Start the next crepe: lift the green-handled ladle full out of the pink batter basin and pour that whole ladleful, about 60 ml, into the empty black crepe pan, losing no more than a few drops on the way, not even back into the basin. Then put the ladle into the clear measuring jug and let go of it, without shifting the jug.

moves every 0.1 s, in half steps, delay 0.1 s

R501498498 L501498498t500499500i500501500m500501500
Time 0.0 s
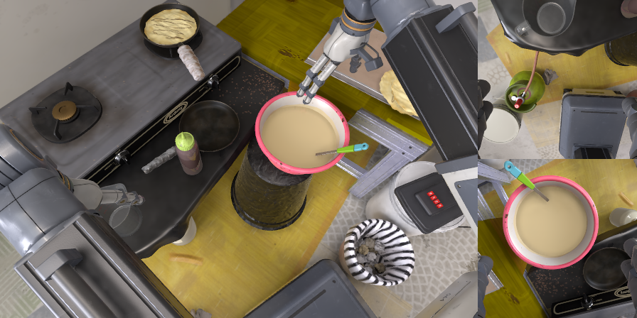C565 R556628358501600499416500446126t500425646i512574647m488574647e565571336 L441629280500600500584500553126t500575645i512426647m488426647e458573262

R500492500 L504498501502502499500t500491500i500509500m500509500
R500484500502500501500 L508500506502504499500t500488500i500512500m500512500
R501470502505500503500 L515506517506510498500t500489500i500511500m500511500
R499454502509500504500 L523512525507516496500t500492500i500511500m500511500
R499436504512500505500 L535516536511524495500t500493500i500511500m500511500
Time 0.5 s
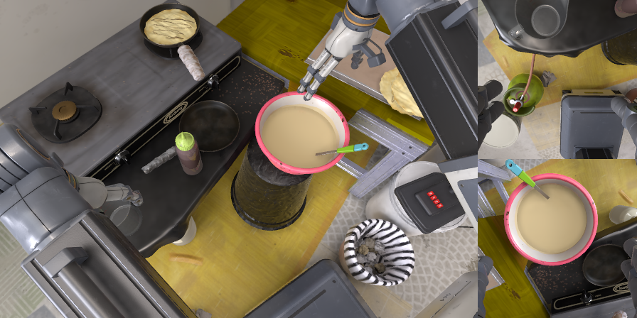C565 R555624359499600501416500446126t500425646i512574647m488574647e565569336 L443631283501600503587497549106t500562646i512439647m488439647e459574263

R499422504514500506500 L546520545514532492500t500494500i500511500m500511500
R499412504516500506500 L559524554520538490500t500494500i500511500m500511500
R500406500517500508500 L572526563525542491500t500494500i500511500m500511500
R501406498517500508500 L580528565526544491500t500493500i500511500m500511500
R503408495517500508500 L585526566528544490500t500492500i500511500m500511500
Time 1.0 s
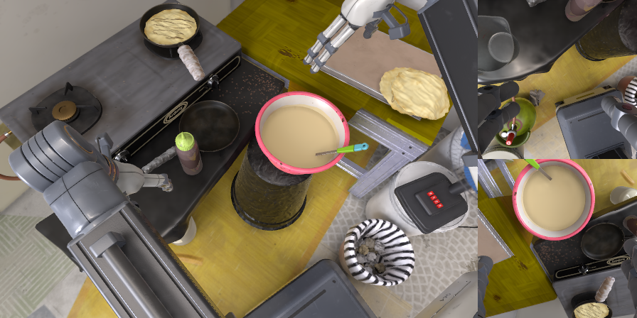C565 R555602360493599515416502446126t500425646i512574647m488574647e568553331 L458637297512598517597485518080t500553646i512456647m488456647e466580267

R502408493516500506500 L588522563528544490500t500491500i500505500m500505500
R504408491516500506500 L592520562531544491500t500491500i500505500m500505500
R505418488514500506500 L595516559533544491500t500491500i500504500m500504500
R505432488512500507500 L597514556535542490500t500490500
R506450490509500504500 L597512552535540492500t500494499i500507499m500507499
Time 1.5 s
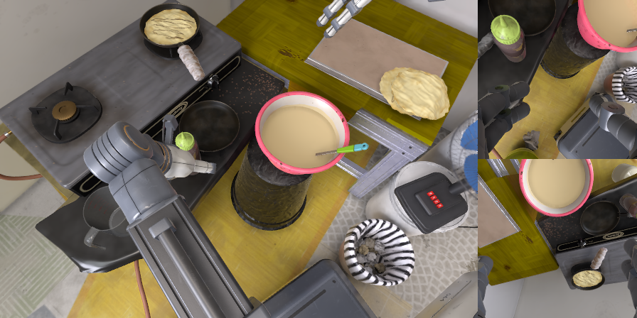C565 R555580359488595528416505447126t500425646i512574647m488574647e571536323 L482643314529589534594479474057t500540646i512465647m488465647e477589272

R504466493507500502500 L601510549535538492500i500501500m500501500
R501482496 L604504546537536492500t500493498i500505499m500505499
R501492498 L605502543539536491500t500499500i500498500m500498500
L608498538542534493500
L609496534543532492500
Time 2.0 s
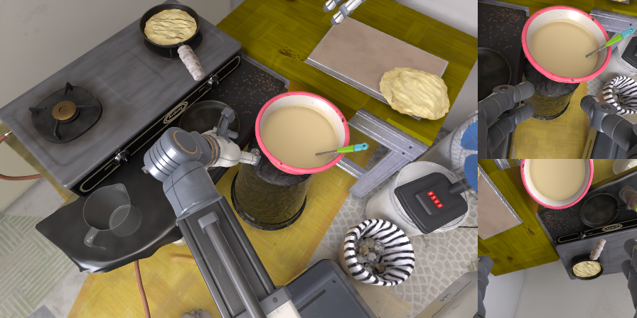C565 R556574358486594532415506447126t500425646i512574647m488574647e573531319 L509645328549573548578489438046t500532645i512469646m488469646e490599276

L610494530546528493500i500499500m500499500
L611492527546526493500
L612488523548522493500
L611486519550520494500
L612486515553516496500
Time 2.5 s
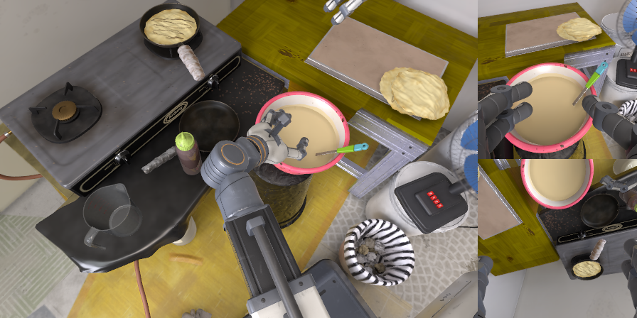C565 R556574358486594532415506447126t500425646i512574647m488574647e573531319 L539643336564548560561515422049t500534645i512467646m488467646e506610276

L613486510553510496500
L613490502553504498500
L610496494554498500500
L601506489551492503500
L586518482541484507500
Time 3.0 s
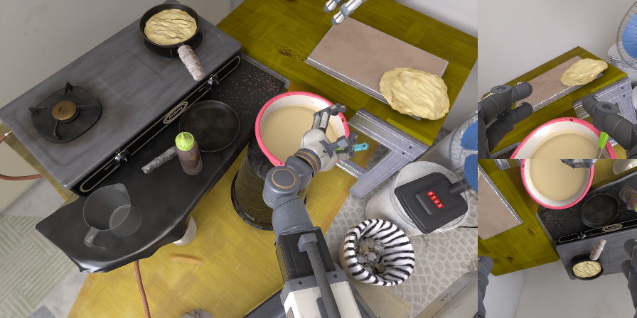C565 R556574358486594532415506447126t500425646i512574647m488574647e573531319 L568640338568516572558549435049t500534645i512467646m488467646e527622271

L566526477530482512500
L549530474518484514500
L531526479511488511500
L519518484507492509500
L508510492
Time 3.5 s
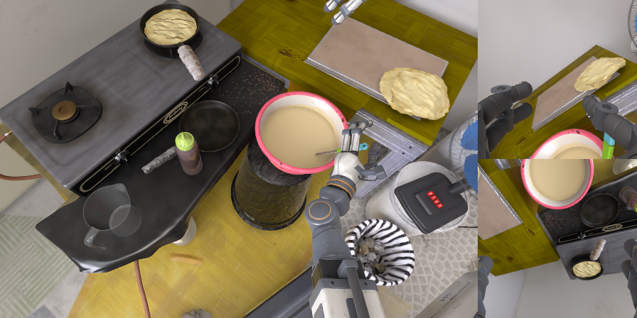C565 R556574358486594532415506447126t500425646i512574647m488574647e573531319 L582648333556506582559566454049t500534645i512467646m488467646e545633260

hold
hold
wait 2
R499496498
R499494498 L499494498
hold
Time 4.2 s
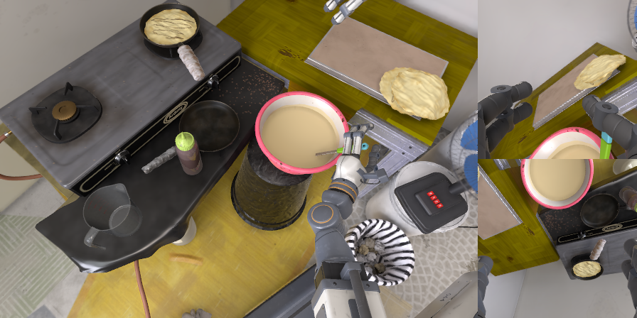C565 R556574358486594532415506447126t500425646i512574647m488574647e573531319 L582648333556507583559567455049t500534645i512467646m488467646e547634259

hold
hold
R499502498 L501502498
R499512498e502514499 L501512498e502514499
R499526498e502530499 L500526500e502528499
R501540498e502542499 L500540500e502542499
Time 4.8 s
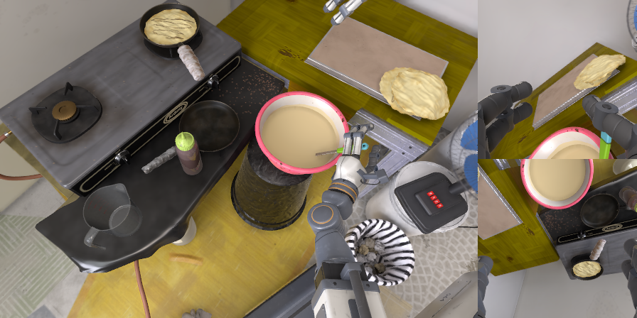C565 R556575358486594532415506447126t500425646i512574647m488574647e573531319 L582649332556507583559567455049t500534645i512467646m488467646e547635259

R501548498e501550498 L499548498e502548499
R499548498e501550498 L499548498e502548499
R499548498e500550500 L500548500e500550500
R499542498e499544498 L500542500e500544500
R499540498e500542500 L499540498e502542499
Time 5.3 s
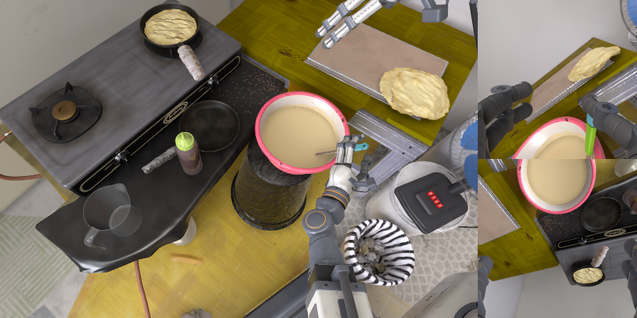C565 R556588358486594532415506447126t500425646i512574647m488574647e573544319 L582662333556507583559567455049t500534645i512467646m488467646e547647259

R499538498e500540500 L499538498e500540500
R499536498e500540500 L499536498e501538498
R501538498e502540499 L499538498e502540499
R501538498e502540499 L499538498e502540499
R499534498e500538500 L500534500e502536499
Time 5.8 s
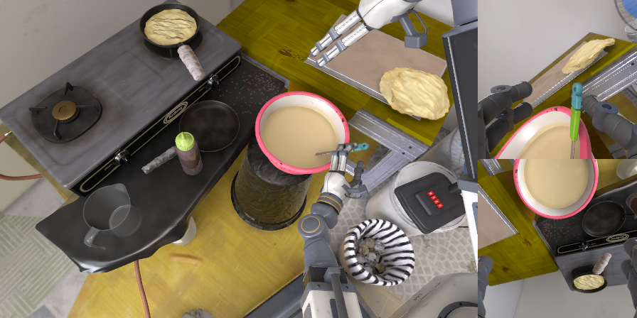C565 R556598358486594532415506447126t500425646i512574647m488574647e573555319 L582672332556507583559567455049t500534645i512467646m488467646e547658259

R500532500e498536501 L500532500e502534499
R499526498e501532502 L502526499e502530499
R501514498 L501514498
hold
L499498498
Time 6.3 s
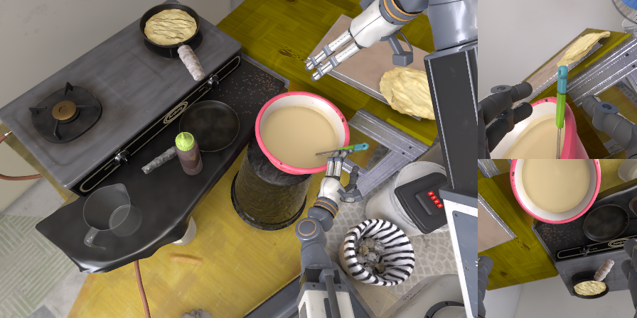C565 R556607358486594532415506447126t500425646i512574647m488574647e573563319 L582681332556507583559567455049t500534645i512467646m488467646e547666259

hold
hold
L500498500500498500500t500499500i500501500m500501500
L501500502t500495500i500509500m500509500
L504504505498496501500i500506500m500506500
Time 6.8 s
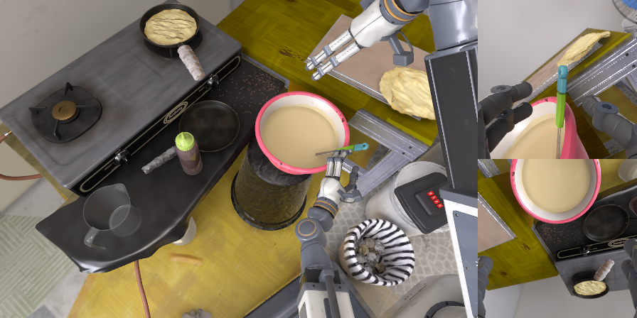C565 R556607358486594532415506447126t500425646i512574647m488574647e573563319 L582681332555507583559567455049t500534645i512467646m488467646e547666259

L505508511499494502500t500495500i500505500m500505500
L507512517499492502500t500495500i500504500m500504500
L508516521497490503500t500495500
L510518522497488503500t500494499i500504499m500504499
L511514526497486503500t500498500i500501500m500501500
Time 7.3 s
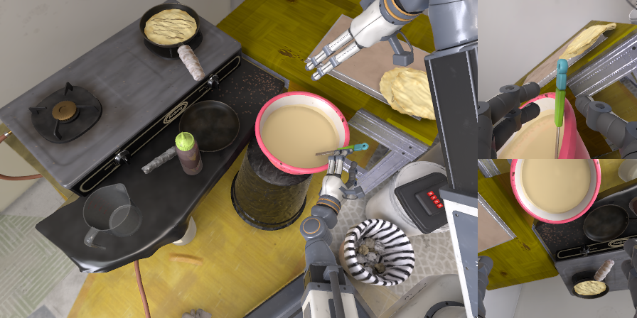C565 R556607358486594532415506447126t500425646i512574647m488574647e573563319 L583684336550509586560567458033t500526645i512476646m488476646e550668261

L513510525499488502500t500493498i500506499m500506499
L513506525499494502500t500501501i500500501m500500501
L513502523t500502501
L507500519
L505498511i500499500m500499500
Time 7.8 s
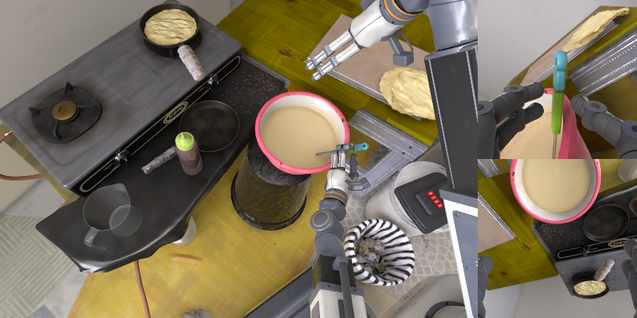C565 R556607358486594532415506447126t500425646i512574647m488574647e573563319 L586687343544512589562568461027t500523645i512478647m488478647e556669266

hold
hold
Lt500495500i500505500m500505500
hold
Lt500494500i500505500m500505500
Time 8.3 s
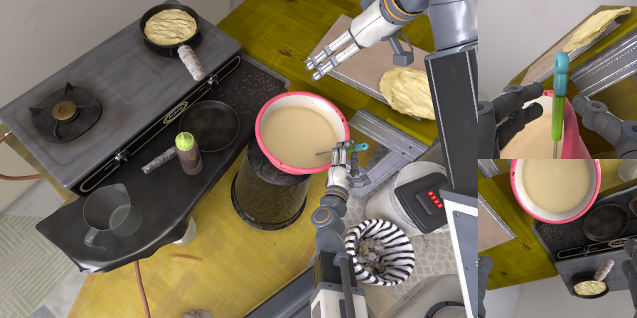C565 R556607358486594532415506447126t500425646i512574647m488574647e573563319 L587687345544512589562568461025t500522646i512479647m488479647e556670267

Lt500494500i500505500m500505500
Lt500494500i500505500m500505500
Lt500494500i500505500m500505500
Lt500494500i500505500m500505500
Lt500494500i500505500m500505500
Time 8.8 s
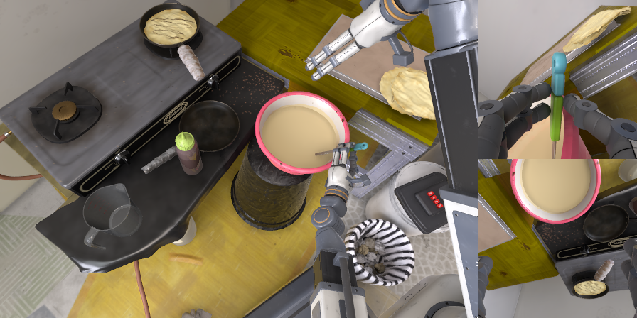C565 R556607358486594532415506447126t500425646i512574647m488574647e573563319 L587687345544512589562568461010t500513646i512487647m488486647e556670267

Lt500500499i500503500m500501500
Lt500490495i500508496m500508496
Lt500481490i500514493m500515493
Lt500474485i500519490m500519490
Lt500476486
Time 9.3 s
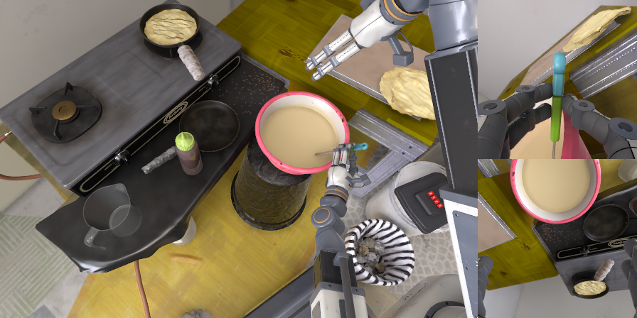C565 R556607358486594532415506447126t500425646i512574647m488574647e573563319 L587687345544512589562568461004t500510645i512489646m488489646e556670267

L498492501502500499500t500477487m500519491
L497482503503500497500
L491468507504500493500
L488456510506500490500
L482450511507502490500
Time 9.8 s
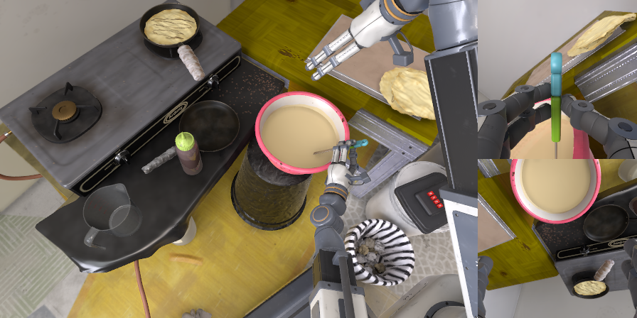C565 R556607358486594532415506447126t500425646i512574647m488574647e573563319 L586682346544508589564567462004t500510644i512488646m488489646e556668268

L480450512507502488500
L477454515508502485500
L478460517510502485500
L481472514509502487500
L486482508506500492500
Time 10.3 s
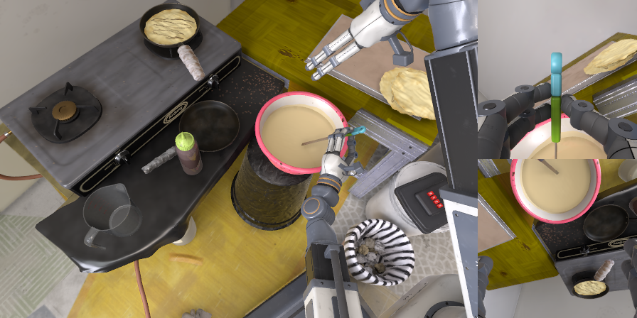C565 R556607358486594532415506447126t500425646i512574647m488574647e573563319 L581672349546498589571561465004t500510644i512488646m488489646e551665271

L493492504503500495500
hold
L500498500502500499500
hold
L499498498t500478488i500520490
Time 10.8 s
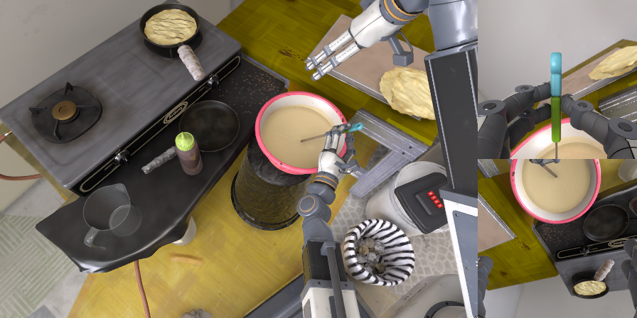C565 R556607358486594532415506447126t500425646i512574647m488574647e573563319 L579670351546493589573559467004t500510644i512488646m488489646e549665273

hold
hold
hold
L501498498
hold
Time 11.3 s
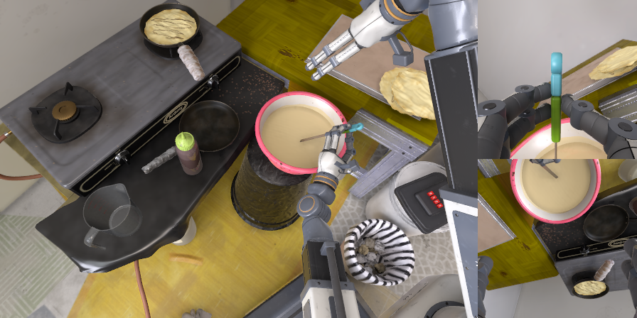C565 R556607358486594532415506447126t500425646i512574647m488574647e573563319 L579670351546493589573559467004t500510644i512488646m488489646e549666273

hold
hold
hold
hold
L500496500501500502500
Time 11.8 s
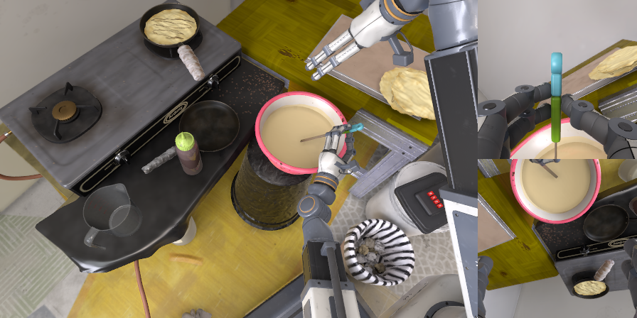C565 R556607358486594532415506447126t500425646i512574647m488574647e573563319 L579670350546493589573559467004t500510644i512488646m488489646e549666273

L500494500
L500492500501500502500
L502490499501500502500
L502486499501500504500
L500482500
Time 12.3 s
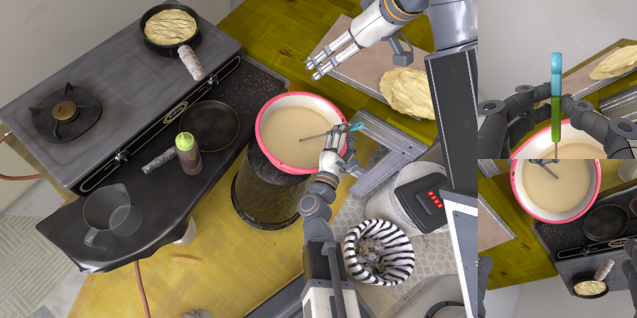C565 R556607358486594532415506447126t500425646i512574647m488574647e573563319 L579669351546493589573560467004t500510644i512488646m488489646e549665273

L499482498501500504500
L501482498501500504500
L505482495502502506500
L505482495502502508500
L505482496505502509500
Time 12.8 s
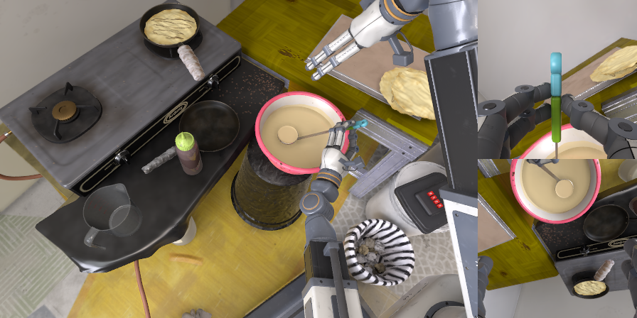C565 R556607358486594532415506447126t500425646i512574647m488574647e573563319 L580665350547495588570563467004t500510645i512488646m488489646e549661273

L505482496504502507500
L503482497502502508500i500521489
L503480495502502506500
L503480497504502505500
L505480496504500507500
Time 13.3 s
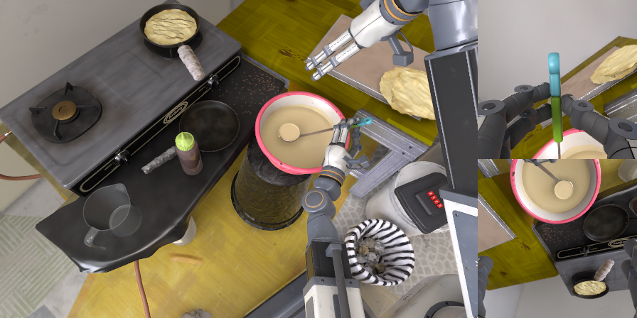C565 R556607358486594532415506447126t500425646i512574647m488574647e573563319 L581661350549496587566568467004t500510645i512488646m488490646e549657272

L505482495505500509500
L505484495507500509500
L501484496506500507500
L499482496504500507500
L493478498
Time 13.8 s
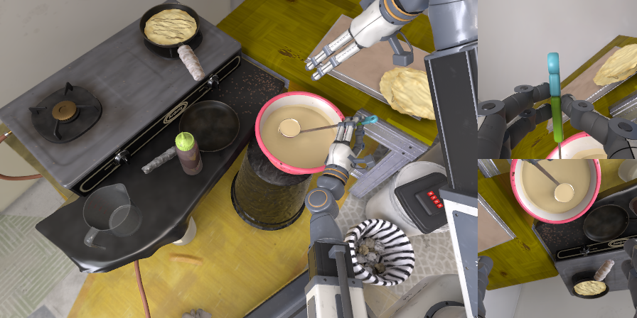C565 R556607358486594532415506447126t500425646i512574647m488574647e573563319 L582657349549495587561573469004t500510645i512488646m488490646e550654271

L490476501503498503500
L484476502
L480474503
L476474505501498502500
L472476504
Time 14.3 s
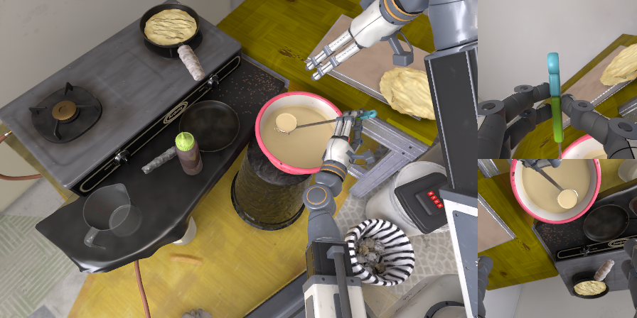C565 R556607358486594532415506447126t500425646i512574647m488574647e573563319 L578652350548495588560574471004t500510645i512488646m488490646e548650271

L468478505
L464480506
L463484508501498502500t500479489i500523489m500517492
L461486509501496502500
L457488508
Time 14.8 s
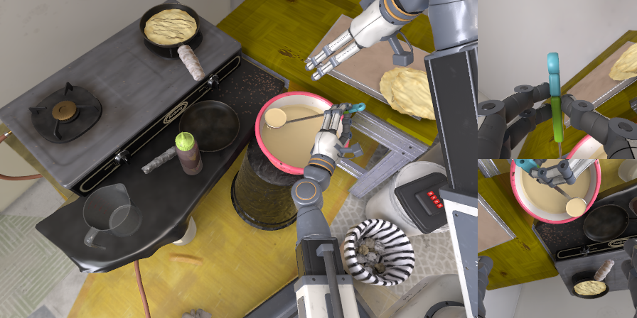C565 R556607358486594532415506447126t500425646i512574647m488574647e573563319 L569648352547496588560575471004t500510645i512488646m488490646e541646273

L455488508502496499500
L451490510
L451492510501496502500
L449496510
L449496510
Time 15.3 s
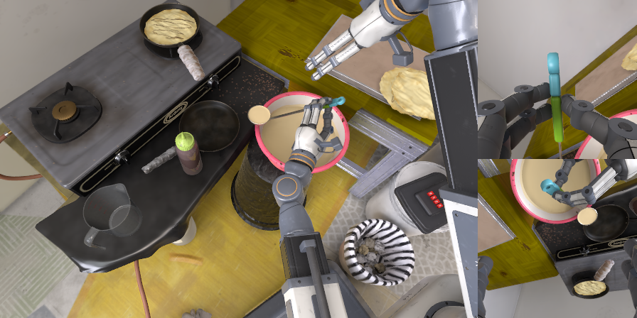C565 R556607358486594532415506447126t500425646i512574647m488574647e573563319 L557646354544496590561575473004t500510645i512488646m488490646e533645274

L449496510502496499500
L449496510
L451498510501496502500
L451498511
L453498509501498502500
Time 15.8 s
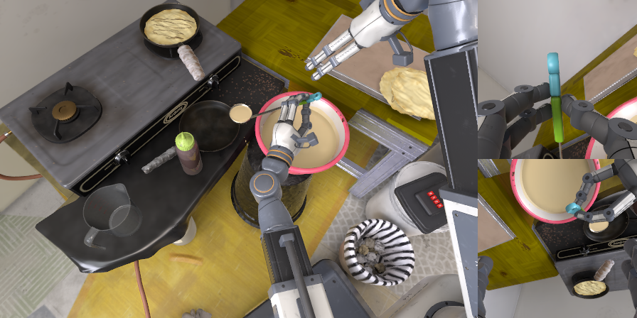C565 R556607358486594532415506447126t500425646i512574647m488574647e573563319 L543646357542496591562575475004t500510645i512488646m488490646e523645277

L455500508
L458504507501496502500
L463508508
L466510505
L468514505502498499500
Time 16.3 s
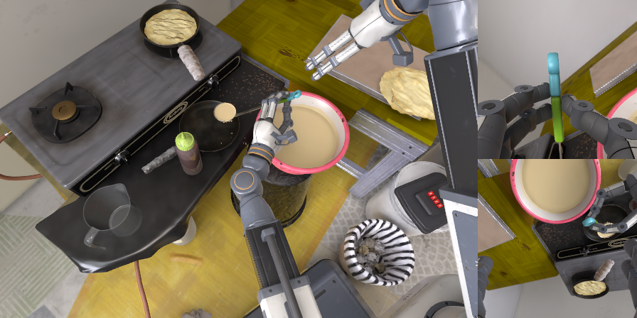C565 R556607358486594532415506447126t500425646i512574647m488574647e573563319 L532648360540496592562575476004t500510645i512488646m488490646e515646279

L471516506
L473518507499498498500
L475516507497496497500
L475512507496496493500
L474506509495496489500
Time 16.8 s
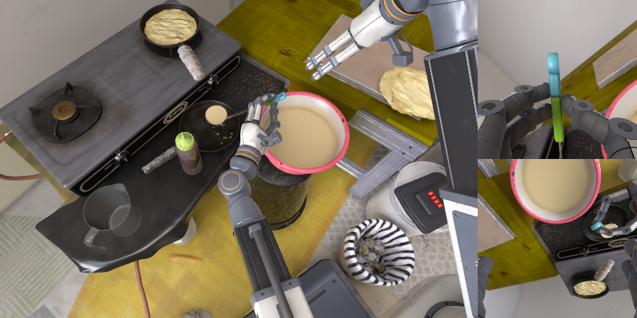C565 R556607358486594532415506447126t500425646i512574647m488574647e573563319 L525653362538496593565573477004t500510645i512488646m488490646e509650281

L470500512493496483500
L466492518492496477500
L460486521491494474500
L453480524489492468500
L446476523488492464500
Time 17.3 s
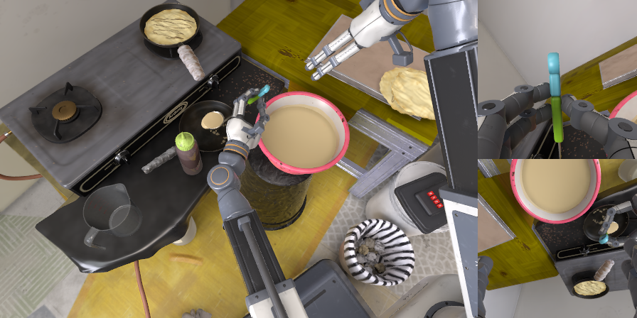C565 R556607358486594532415506447126t500425646i512574647m488574647e573563319 L515652366533496594579556475004t500510645i512488646m488490646e504651285

L442474524487492462500
L439474525487492460500
L434476525489492460500
L432480523489492460500
L431482521489492460500
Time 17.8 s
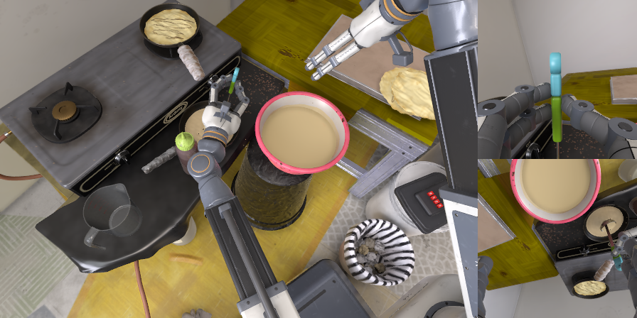C565 R556607358486594532415506447126t500425646i512574647m488574647e573563319 L499647373525496597595521476004t500510645i512488646m488490646e495646290

L431484519489492460500
L428490516491492459500
L427494514490492457500
L427500512492492457500
L428506512493492458500
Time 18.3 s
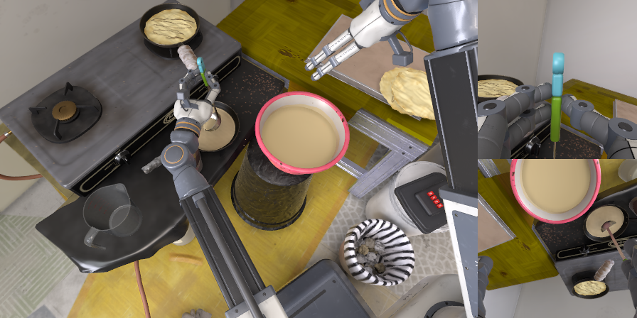C565 R556607358486594532415506447126t500425646i512574647m488574647e573563319 L480645378517497599597482483004t500510645i512489646m488489646e482644295

L428512510493492458500t500479490i500521489m500519491
L429516507493492458500
L430522503495492458500
L434528500495492460500
L439530498496492462500
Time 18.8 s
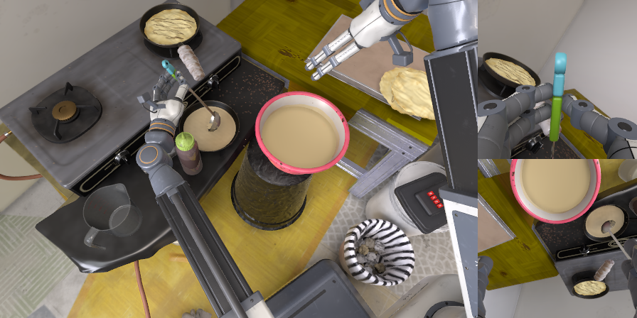C565 R556607358486594532415506447126t500425646i512574647m488574647e573563319 L461650380509498600584447491004t500510645i512490646m488489646e469647298

L446530499496494464500
L456528498495494468500
L463524496497494474500
L476516496499496482500
L485508498499498488500
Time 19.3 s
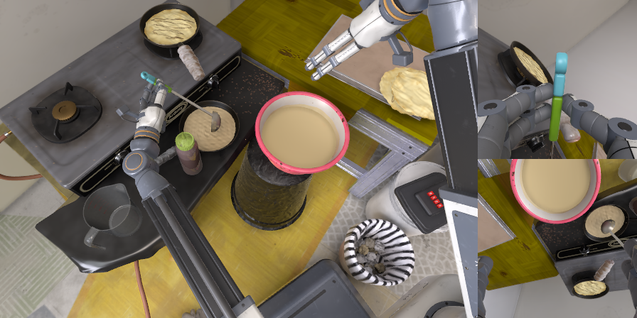C565 R556607358486594532415506447126t500425646i512574647m488574647e573563319 L448658380504499600566425497004t500510645i512490646m488489647e460654298

L493500498498498492500
hold
hold
L500496500502500499500
hold
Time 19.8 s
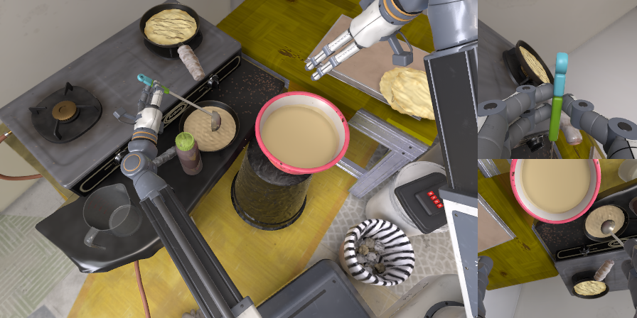C565 R556607358486594532415506447126t500425646i512574647m488574647e573563319 L447659380503500600562422498004t500510645i512490646m488489647e459655298

hold
L501496498
hold
hold
L501494498
